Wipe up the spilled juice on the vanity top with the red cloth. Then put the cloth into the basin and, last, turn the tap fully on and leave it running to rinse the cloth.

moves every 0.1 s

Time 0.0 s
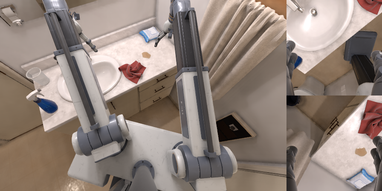C564 R535628396500600500403500525126t500425646i512574647m488574647e537575372 L418618381500600500597500476126t500575645i512426647m488426647e426567360

R500499499 L500499499t500499500i500501500m500501500
L504503501t500491500i500509500m500509500
L509509504t500488500i500512500m500512500
L517519509500499500500t500489500i500511500m500511500
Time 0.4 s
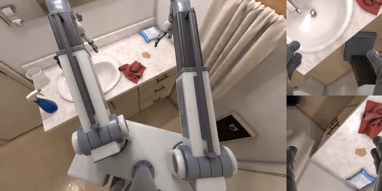C564 R535628396500600500403500525126t500425646i512574647m488574647e537575372 L421622383500600500597500476113t500566646i512436647m488436647e427569361

L525529514500498500500t500491500i500511500m500511500
L530535517t500493500i500511500m500511500
L531537517501499500500t500494500i500511500m500511500
L531537517501498500500t500494500i500511500m500511500
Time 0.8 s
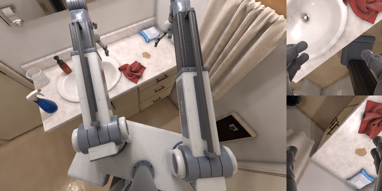C564 R535628396500600500403500525126t500425646i512574647m488574647e536575372 L433638391500600500598500478092t500557646i512448647m488448647e437581367

L531536518t500494500i500509500m500509500
L531536518501498500500t500493500i500504500m500504500
L531536517t500492500i500504500m500504500
L530536517501498500500t500502500i500501500m500501500
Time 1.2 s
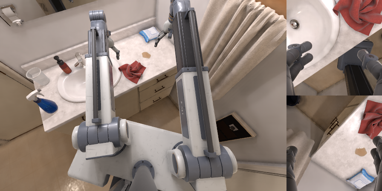C564 R535628396500600500403500525126t500425646i512574647m488574647e536575372 L447654399500600500598500481077t500549646i512455647m488455647e448595373

L530536517t500495500i500508500m500508500
L531536517500499500500t500499500i500501500m500501500
L531536518500498499500t500495500
L530537517501498499500t500493499i500503499m500503499
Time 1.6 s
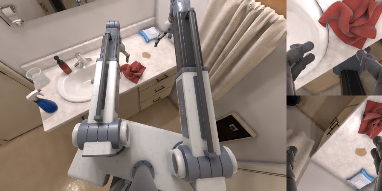C564 R535628396500600500403500525126t500425646i512574647m488574647e536575372 L460671407500600499599500484073t500547646i512457647m488457647e459608381

L529538516501499500500t500497500i500499500m500499500
L526537515501499500500
L523537514501498500500t500501500i500497500m500497500
L519530510
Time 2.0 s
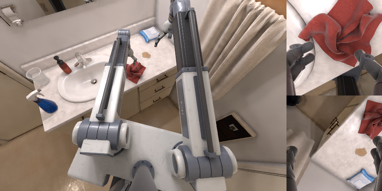C564 R535628396500600500403500525126t500425646i512574647m488574647e536575372 L471688413499600500599500486071t500545646i512457647m488457647e469623388

L512519506
L506509502
L502503500
hold
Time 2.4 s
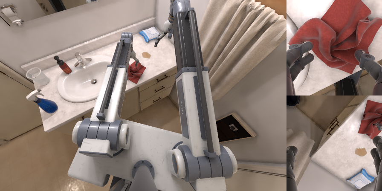C564 R535628396500600500403500525126t500425646i512574647m488574647e536575372 L474692415500600500599500486072t500545646i512456646m488456646e471628390

L500498499500499500500
hold
hold
L501506498
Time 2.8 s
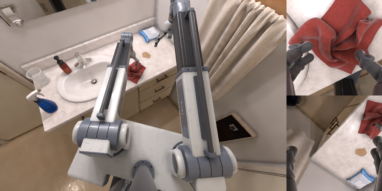C564 R535628396500600500403500525126t500425646i512574647m488574647e536575372 L474693415500600500599500487072t500545646i512456646m488456646e471628390

L501517498
L502526497
L503532497
L503530497
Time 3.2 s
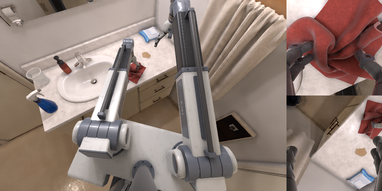C564 R535628396500600500403500525126t500425646i512574647m488574647e536575372 L475705414500600500599500487072t500545646i512456646m488456646e472637390

L502522498
L501514499
L500510499
L500509499t500501500
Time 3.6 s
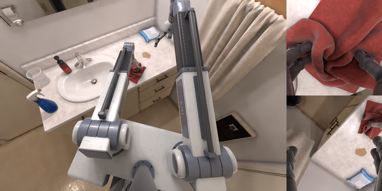C563 R540626394500600500403500526126t500425646i512574647m488574647e542573371 L481708413500600500599500486072t500544645i512455646m488456646e478641389

hold
Li500501501
Lt500502501m500501501
L500508499t500500501i500502501m500502501
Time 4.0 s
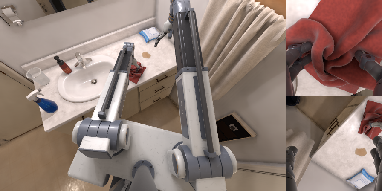C564 R536627394500600500403500525126t500425646i512574647m488574647e537574370 L475709412500600501599500487072t500544645i512455646m488456646e473642388

L500506499t500495501i500506501m500506501
L500504499i500505500
L500503499i500505500
L500503499t500495500i500505500m500505500
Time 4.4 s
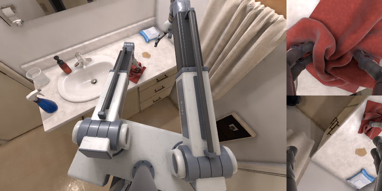C564 R535628396500600500403500525126t500425646i512574647m488574647e536575372 L475709414500600500599500487067t500542646i512459646m488459647e472642390

L500502499t500495500i500505500m500505500
Li500505500m500505500
L500501499t500495500i500505500m500505500
Lt500495500i500505500m500505500
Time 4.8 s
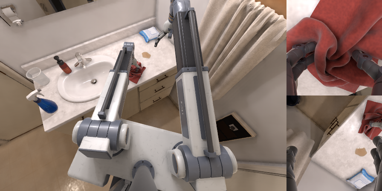C564 R535628396500600500403500525126t500425646i512574647m488574647e536575372 L475709414500600500599500487059t500539645i512462646m488462646e473642390

Lt500495500i500505500m500505500
Lt500495500i500505500m500505500
Lt500495500i500505500m500505500
Lt500495500i500505500m500505500
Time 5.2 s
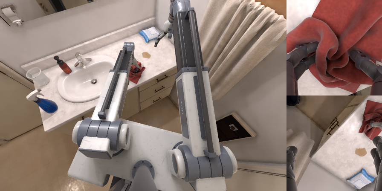C564 R535628396500600500403500525126t500425646i512574647m488574647e536575372 L475709414500600500599500487051t500535645i512467646m488466646e473642390

Lt500495500i500505500m500505500
Lt500495500i500505500m500505500
Lt500495500i500505500m500505500
Lt500495500i500505500m500505500
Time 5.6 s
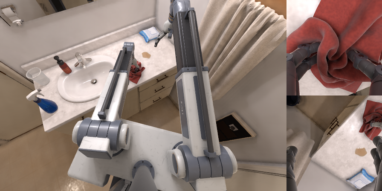C564 R535628396500600500403500525126t500425646i512574647m488574647e536575372 L475709414500600500599500487043t500531645i512471647m488470647e473642390

Lt500495500i500505500m500505500
Lt500495500i500505500m500505500
Lt500495500i500505500m500505500
L499501499t500495500i500505500m500505500
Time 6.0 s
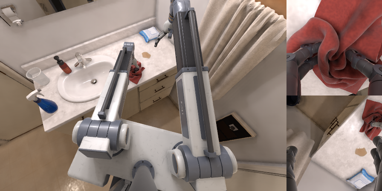C564 R535628396500600500403500525126t500425646i512574647m488574647e536575372 L475709414500600500599500487036t500527645i512475647m488475647e473642390

Lt500495500i500505500m500505500
L500501499t500495500i500505500m500505500
Lt500495500i500505500m500505500
Lt500499500i500506500m500505500
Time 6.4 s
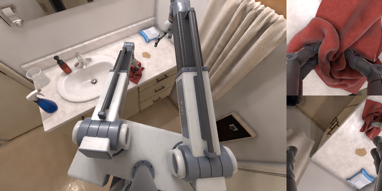C564 R535628396500600500403500525126t500425646i512574647m488574647e536575372 L475709414500600500599500487030t500525646i512478647m488478647e472642390

Li500506500m500505500
Li500506500m500506500
Li500507500m500506500
L500501499i500507499m500506499
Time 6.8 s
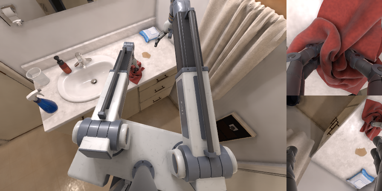C564 R535628396500600500403500525126t500425646i512574647m488574647e536575372 L475709414500600500599500487027t500526646i512482648m488482647e472642390

Li500508499m500507499
Li500508499
Lm500506499
Li500507499m500506499
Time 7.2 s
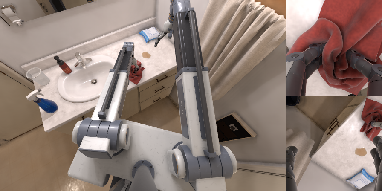C564 R535628396500600500403500525126t500425646i512574647m488574647e536575372 L475709414500600500599500487024t500526646i512486648m488485647e472642390

Li500503499m500506500
hold
L501501499m500506499
Li500503499m500503499
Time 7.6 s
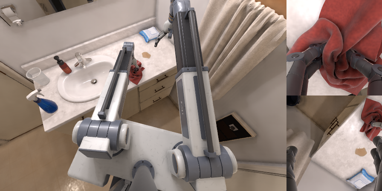C564 R535628396500600500403500525126t500425646i512574647m488574647e536575372 L475709414500600500599500487023t500527646i512487647m488487648e472642390

Lt500486495i500512495m500511495
Lt500476490i500520491m500519491
Lt500470486i500524488m500523488
Lt500473488i500521490
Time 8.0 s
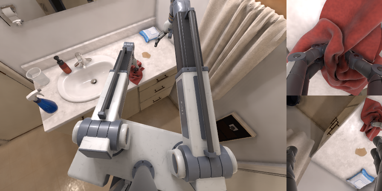C564 R535628396500600500403500525126t500425646i512574647m488574647e536575372 L475709414500600500599500487013t500522644i512492645m488492645e472642390

Lm500519491
Li500519491
hold
hold
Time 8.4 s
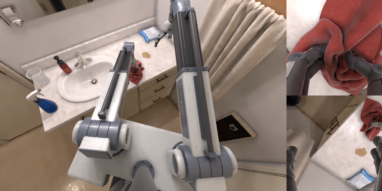C564 R535628396500600500403500525126t500425646i512574647m488574647e536575372 L475709414500600500599500487013t500522644i512492645m488492645e472642390

L501492503502501499500
L502484509505501499500
L504473516508501499500
L507465522511501498500
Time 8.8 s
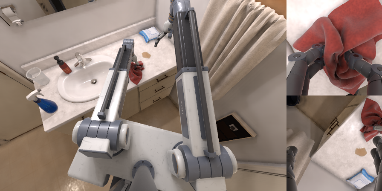C564 R535628396500600500403500525126t500425646i512574647m488574647e536575372 L476701419501600509599500486012t500522644i512492645m488492645e473637390

L509468530514502498500
L510477536515502498500
L511489540516502497500
L512500543516502497500
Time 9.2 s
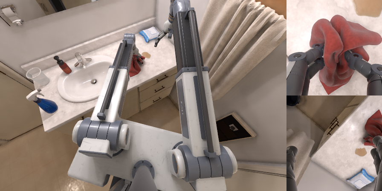C564 R535628396500600500403500525126t500425646i512574647m488574647e536575372 L481694437506595530599499483012t500522644i512492645m488493645e474631393

L512505544516502497500
L512507543516502497500
L511506541516502497500
L510506538514502498500
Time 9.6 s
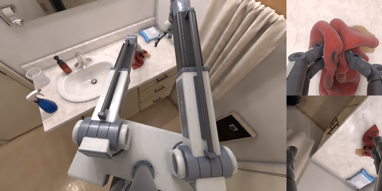C564 R535628396500600500403500525126t500425646i512574647m488574647e536575372 L486697456510586550598500480012t500522644i512492645m488493645e476638400

L507505528511501498500
L505502517507501499500
L502500506
L501499501502500500500
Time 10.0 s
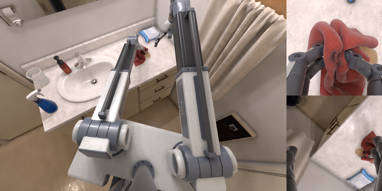C564 R535628396500600500403500525126t500425646i512574647m488574647e536575372 L488698463512581557598500479012t500522644i512492645m488493645e478642404

L500499499
hold
hold
hold
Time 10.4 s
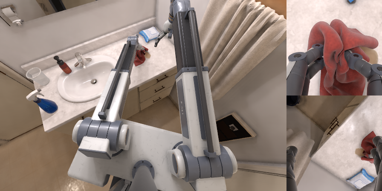C564 R535628396500600500403500525126t500425646i512574647m488574647e536575372 L488698463512581558598500479012t500522644i512492645m488493645e478643404

L500497498
hold
L500497498
hold
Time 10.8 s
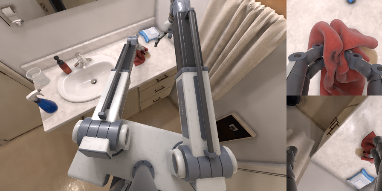C564 R535628396500600500403500525126t500425646i512574647m488574647e536575372 L488698463512581558598500479012t500522644i512492645m488493645e478642404

hold
hold
L501502502
L502510507
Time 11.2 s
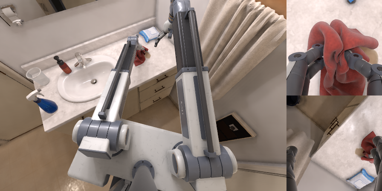C564 R535628396500600500403500525126t500425646i512574647m488574647e536575372 L488699464512581558598500479012t500522644i512492645m488493645e478643404

L505517511
L508520513
L514517510
L523511502
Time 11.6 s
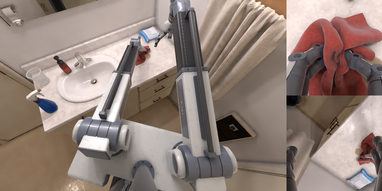C564 R535628396500600500403500525126t500425646i512574647m488574647e536575372 L493707469512581558598500480012t500522644i512492645m488493645e481650410

L529506496
L531503493
L531502492
L531502492
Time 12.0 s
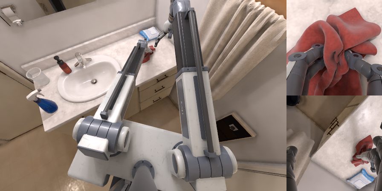C564 R535628396500600500403500525126t500425646i512574647m488574647e536575372 L506708467512581558598501480012t500521644i512492645m488493645e492652408

L531502492
L532502492
L528502489
L520502483
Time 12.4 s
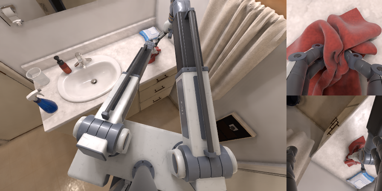C564 R535628396500600500403500525126t500425646i512574647m488574647e536575372 L518708463512581558598501480012t500521644i512492645m488493645e503652406

L506503482
L488502487
L475502495
L468502501
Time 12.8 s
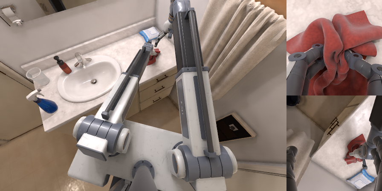C564 R535628396500600500403500525126t500425646i512574647m488574647e536575372 L513708459512581558598500479012t500522644i512492646m488494645e500652401

L466502505
R500498499 L466502506
L467502506
L466502505
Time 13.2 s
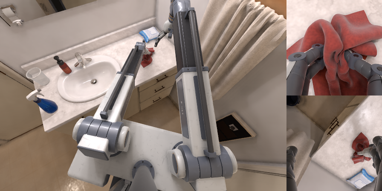C564 R535628396500600500403500525126t500425646i512574647m488574647e536575372 L500708462512581558598500479012t500522644i512492646m488494644e489652403

L466502505
L466502506
L470502505
L476502504
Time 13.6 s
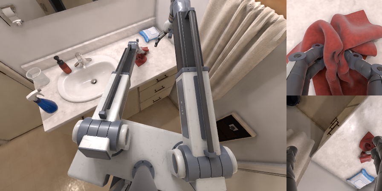C564 R535628396500600500403500525126t500425646i512574647m488574647e536575372 L487708464512581558598500479012t500522644i512492646m488494644e478652405

L484502502
L491502500
hold
hold
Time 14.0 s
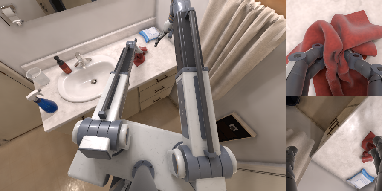C564 R535628396500600500403500525126t500425646i512574647m488574647e536575372 L485708465512581558598500479012t500522644i512492646m488494644e475652406

L492494495500499500500
L486484489501497500500
L481472483501496500500
L477462479501494501500
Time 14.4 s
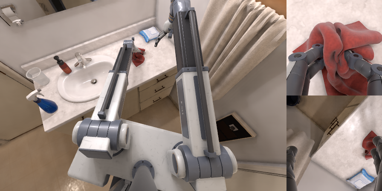C564 R535628396500600500403500525126t500425646i512574647m488574647e537575372 L479700460510580559599500484012t500522644i512492646m488493645e472646401

R500499498 L474460476502493501500
L472463475502493500500i500519490
L469469472502492500500
L467475470502491500500
